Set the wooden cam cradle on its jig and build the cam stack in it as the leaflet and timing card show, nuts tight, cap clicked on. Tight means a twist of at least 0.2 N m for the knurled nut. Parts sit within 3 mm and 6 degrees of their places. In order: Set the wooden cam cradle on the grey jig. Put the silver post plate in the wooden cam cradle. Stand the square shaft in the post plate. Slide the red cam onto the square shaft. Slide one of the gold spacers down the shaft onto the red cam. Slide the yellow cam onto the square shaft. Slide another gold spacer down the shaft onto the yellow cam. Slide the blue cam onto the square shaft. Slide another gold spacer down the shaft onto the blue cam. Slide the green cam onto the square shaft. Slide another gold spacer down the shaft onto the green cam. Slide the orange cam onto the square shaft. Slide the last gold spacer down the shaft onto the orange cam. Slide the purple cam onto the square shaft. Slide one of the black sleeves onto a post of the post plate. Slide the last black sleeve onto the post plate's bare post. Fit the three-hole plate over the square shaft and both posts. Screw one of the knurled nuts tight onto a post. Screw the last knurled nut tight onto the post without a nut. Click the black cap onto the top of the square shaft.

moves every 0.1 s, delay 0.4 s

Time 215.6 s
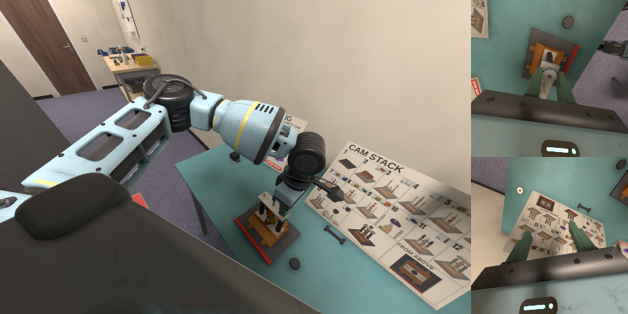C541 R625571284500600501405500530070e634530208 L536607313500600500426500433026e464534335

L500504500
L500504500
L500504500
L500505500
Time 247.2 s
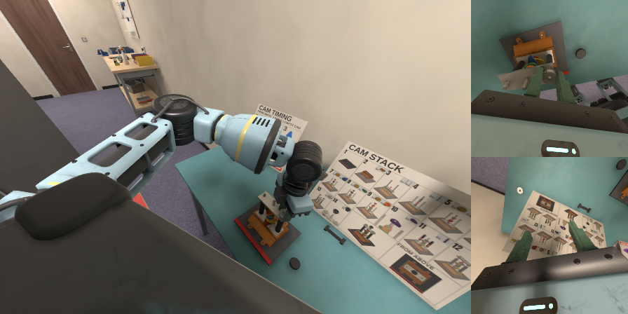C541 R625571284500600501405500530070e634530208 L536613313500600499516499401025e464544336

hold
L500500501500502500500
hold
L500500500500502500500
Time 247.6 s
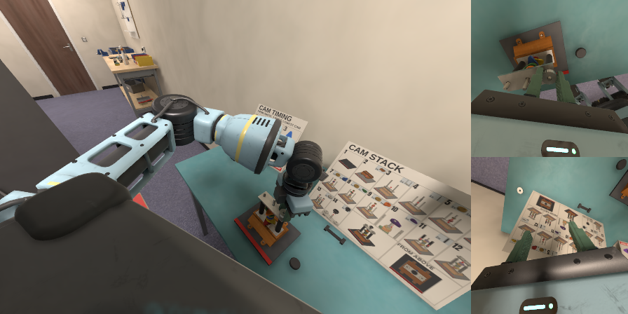C541 R625571284500600501405500530070e634530208 L536613313499600499514499401025e464544336

hold
L499500500500502500500
hold
L500500501500503500500
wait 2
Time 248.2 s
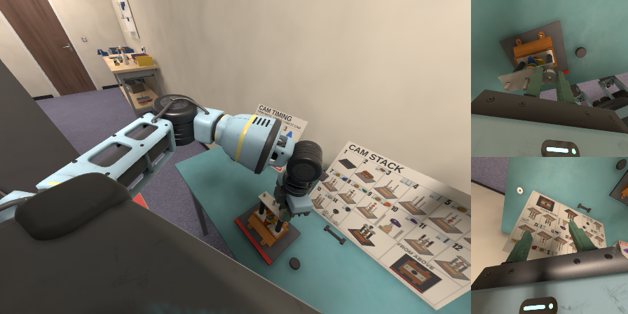C541 R625571284500600501405500530070e634530208 L536613313499600499513499401025e464544336

hold
L500500500501502500500
hold
L500500501500503500500
hold
L499500501500503500500
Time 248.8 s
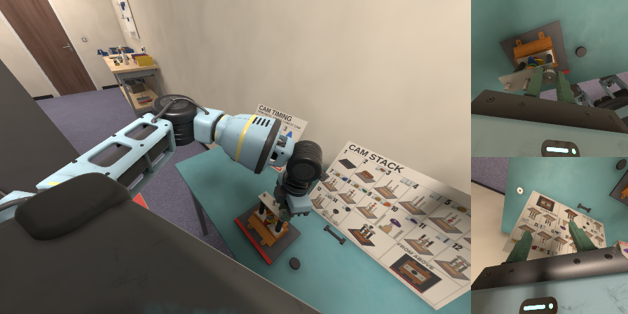C541 R625571284500600501405500530070e634530208 L536613313499600499511499401025e464544336

L499500500500504500500
L500500500500504500500
hold
hold
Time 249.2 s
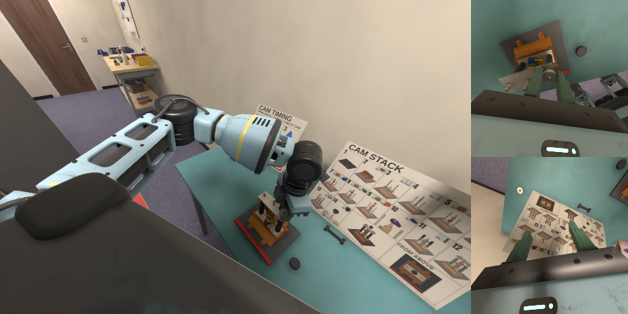C541 R625571284500600501405500530070e634530208 L536613313499600499509499400025e464544336

R503500496 L500500501500501500514
R507501492500501500503 L500499501500501500504
R513508486500502500500 L499494501
R518518480500503500495 L498488501500500500494
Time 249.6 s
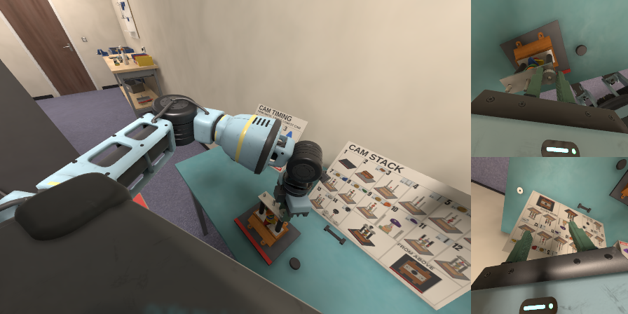C541 R625571284500600501405500530070e634530208 L536613313499600499506499400025e464544336

R520530476500503500500 L494481504500497500500
R521539476500504500491 L489475508500493500505e485483502
R520546477500504500500 L481471515500489500500e477480503
R518548479500504500497 L474468520500486500506
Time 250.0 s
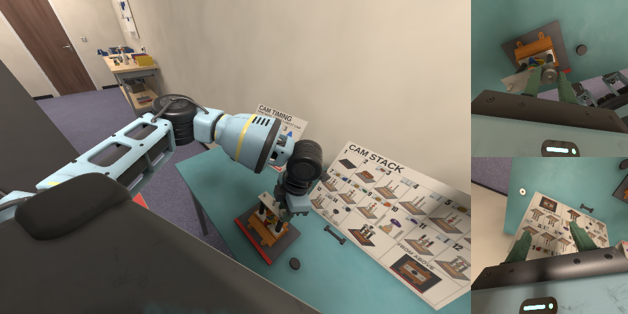C541 R629574279501600501405500532073e635533201 L535611313499600499506500400029e463543336

R515550481500505500500 L468466525500483500500
R514551483500505500497 L465465528500481500505
R513552484500505500500e499511490 L462467530500481500500
R513553485500504500500e499509493 L460470531500481501506
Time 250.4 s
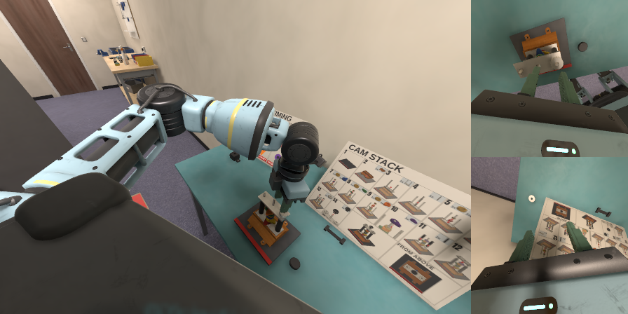C541 R638592269500600501407500538060e636541190 L529600319500600500519500402043e453535338

R511552487500504500500 L460472532500481501500
R510552488500504500496 L459475533500481500506e461492492
R508544491500504500500 L458478534500481500500e463494491
R505535494500503500500 L456481535500481501505e466497490
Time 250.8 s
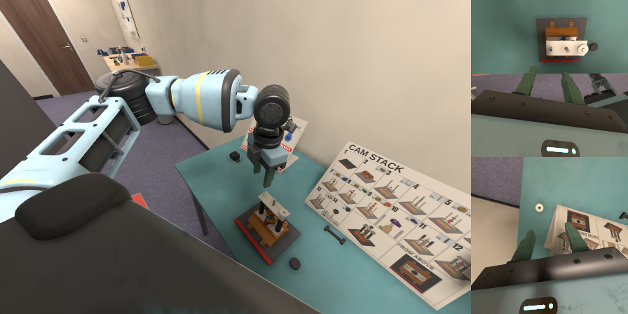C541 R644615262500600500410500545057e636547186 L513585331500600500546500411054e434530337

R503524496500502500500 L456484535500482501500e469500490
R502514498 L457488534500482500504e472502490
R501507499 L462494531500484500500e478504492
L469496525500487500500e484503494
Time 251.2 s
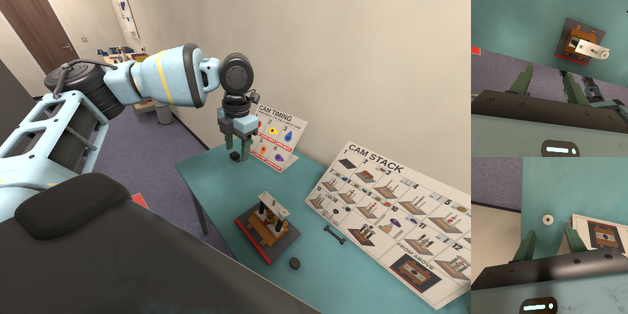C541 R648636257500600500413500550053e636552187 L495574346500600500570500428065e417527333

L479499517500491501500
L488501510500495501500
L495500504
L498500501500499500504
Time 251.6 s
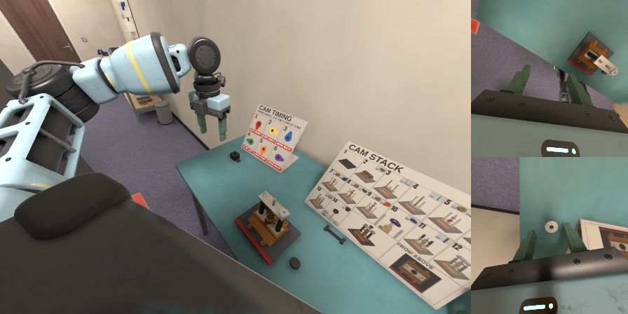C541 R649642257500600500414500551053e636553188 L477570360501600500586499448069e407529330

hold
L500500500501500500497
hold
L501500500500500500500
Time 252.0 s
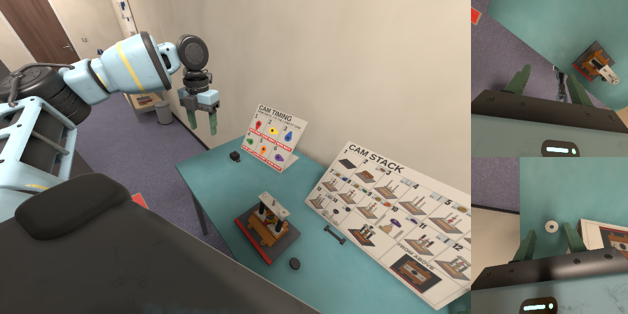C541 R649641256500600500414500551053e636553188 L472569364500600499589500454069e405529329

hold
hold
hold
R498507500500501500488
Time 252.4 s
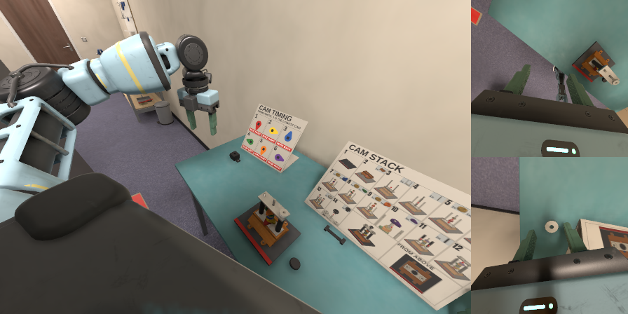C541 R649641256500600500414500551053e636553188 L472569364500600500589500455070e405529329

R497513501500501500486
R498513501
R499510501
R499506500
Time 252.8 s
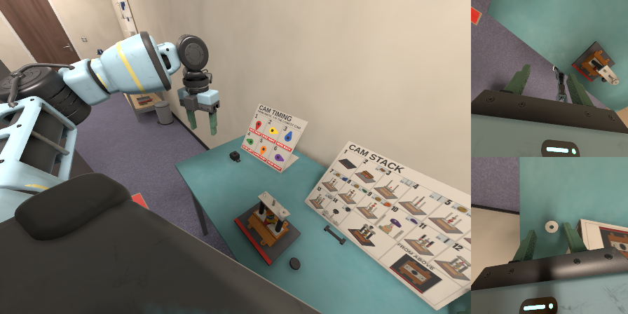C541 R649643256500600500414500551049e636553188 L472569364500600500589500455070e405529329

hold
R500500500500500499500
R500500500500500499483
hold
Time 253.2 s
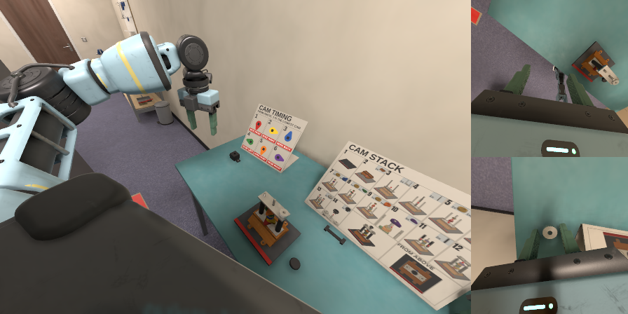C541 R648647257500600500414500551039e636554190 L472569364500600500589500455070e405529329

hold
hold
hold
R500500500500500500493
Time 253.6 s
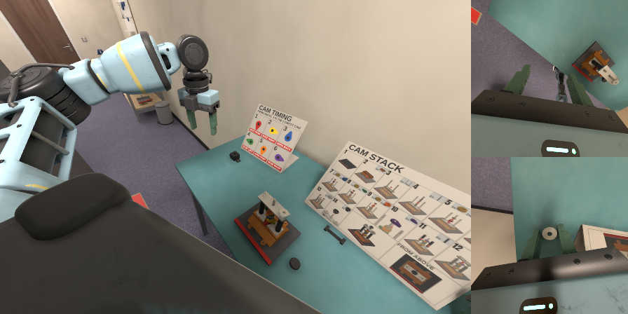C541 R648647257500600500414501551026e636554190 L472569364500600500589500455070e405529329

R500500500500500500504
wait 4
R500494500
R500486501500499500500
R499477502500498500500
R496469502500496500500
R489461506500494500500
R480457511500492501500
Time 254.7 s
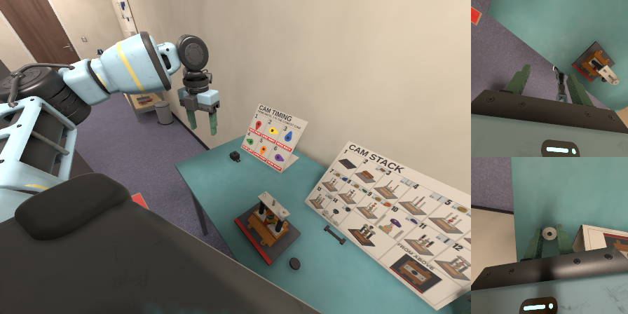C541 R648645256501600500414501551026e636554189 L472569364500600500589500455070e405529329

R471458518500490501500e501487506
R463461522499489500500
R456465526499489500500
R453471527500490501500
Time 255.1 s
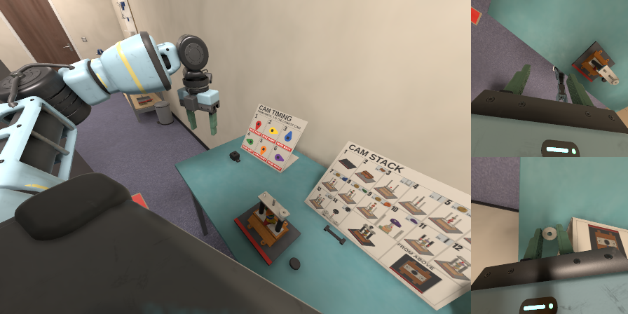C541 R644630259501600500411500545026e636550186 L472569364500600500589500455070e405529329

R451476528500490501500
R450480529500489500500e498487539
R449482530500489500500e495486544
R448484530500489501500e492488546
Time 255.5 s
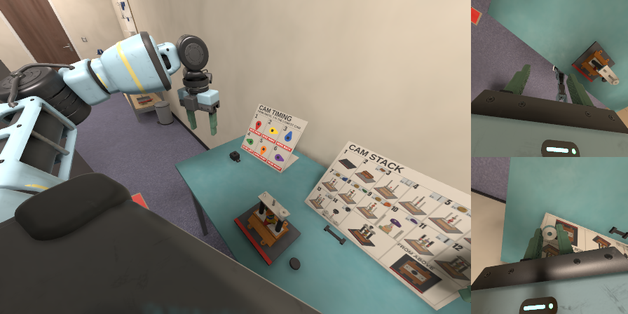C541 R627614269501600500404500529026e636545195 L472569364500600500589500455070e405529329

R448487530500490501500e489491549
R448488531500490500500e485491550
R447490530500489500500e480492551
R447491531501489501500e476493549
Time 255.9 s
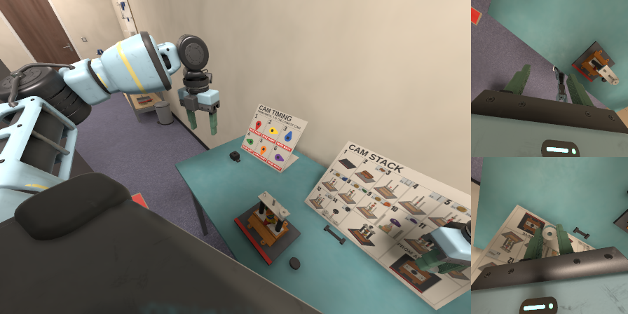C541 R605605282501600500401501514026e635540214 L472569364500600500589500455070e406529329

R447495530500490501500e472496548
R447495530500490501500e468497547
R446495531501489500500e464497546
R447498531501489500500e461500543
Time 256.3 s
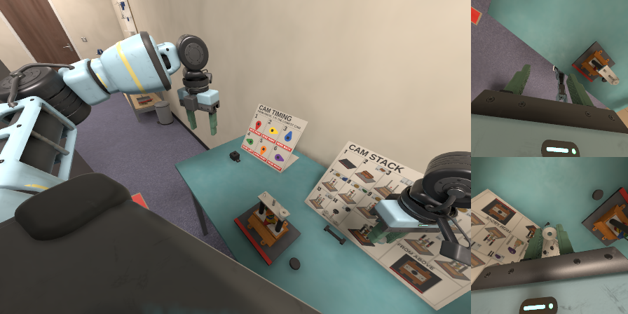C541 R581600295501600500400501497026e626536236 L472569364500600500589500455070e405529329

R447499531501489500500e458501540
R447500531501490501500e454502536
R447503530500490501500 L500501500
R449503530501489500500
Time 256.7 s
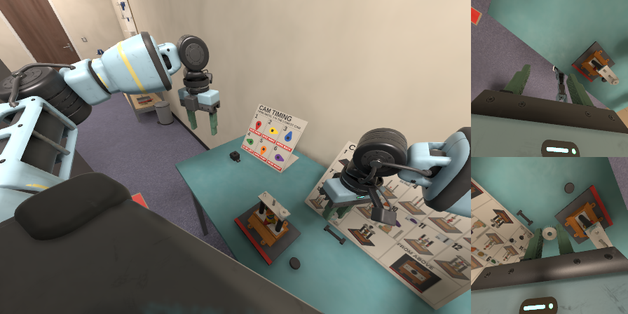C541 R558598309501600500402500481026e610535257 L472570364500600500589500455070e405529329

R455507527501491500500
R464509522501493500500
R477509514501495500500
R489509507501497500500
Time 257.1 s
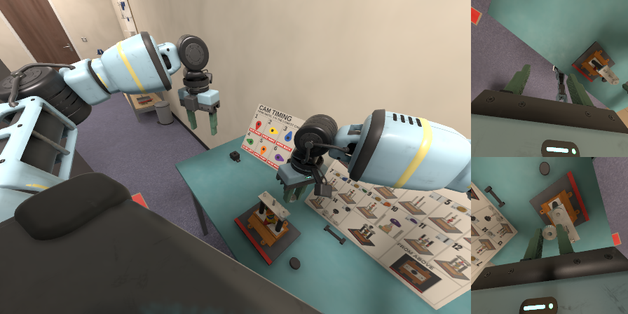C541 R534598323500600499406500466026e588537272 L473570364500600500589500455070e406529329

R497506503
R500502501500499501500 L500500500
hold
R500500500500500500500
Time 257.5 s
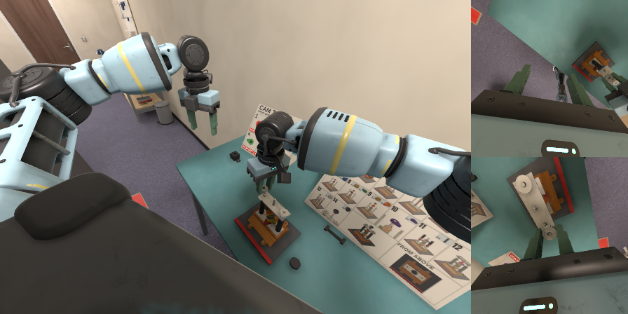C541 R520602331501600500410501456026e576541277 L473570364500600500589500455070e406529329

R501500500
R504501500
R508502501
R509503501
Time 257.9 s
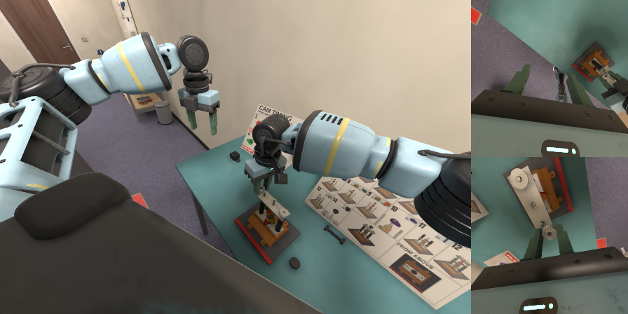C541 R520603331500600500411500455026e576541278 L472570364500600500589500455070e405529329

R508504500
R504504500
R501504500501500499500
hold
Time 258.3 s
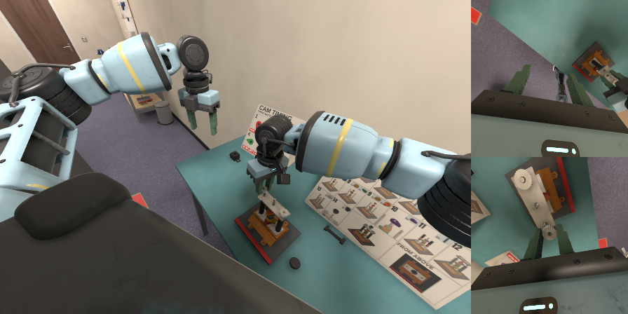C541 R522604331500600500410500455026e577542277 L472570364500600500589500455070e405529329

R500500499500500500500
hold
R500500500
hold
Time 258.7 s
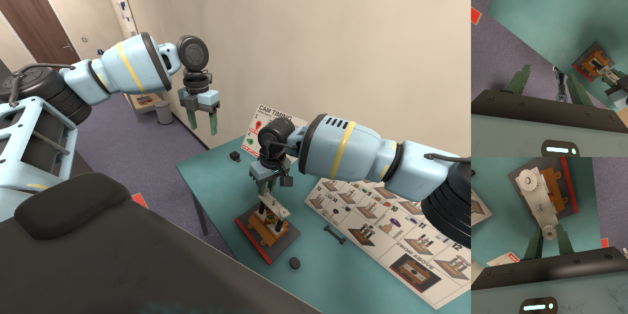C541 R524605331501600501411501455026e578542277 L472570364500600500589500455070e405529329

R500501500
R501501500
R501503500
R500504500
R500504500
